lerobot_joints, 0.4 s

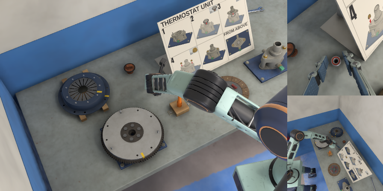R joints -62 54 -28 94 144 -21 97, 592 312 30, 60 -17 -78, -27 -96 -1, 43. Torso joints 392. Base. Camera -317 478 1254, 57 -6 -82, -19 -98 -6
{"j1.pos": -62.4, "j2.pos": 54.1, "j3.pos": -28.1, "j4.pos": 93.9, "j5.pos": 144.3, "j6.pos": -20.7, "j7.pos": 96.6, "grip.pos": 31, "t1.pos": 392.0, "forward.pos": 0.0, "left.pos": 0.0, "turn_left.pos": 0.0}

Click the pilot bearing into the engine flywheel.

{"j1.pos": -62.4, "j2.pos": 54.1, "j3.pos": -28.1, "j4.pos": 93.9, "j5.pos": 144.3, "j6.pos": -20.6, "j7.pos": 96.6, "grip.pos": 12, "t1.pos": 392.0, "forward.pos": 0.0, "left.pos": 0.0, "turn_left.pos": 0.0}
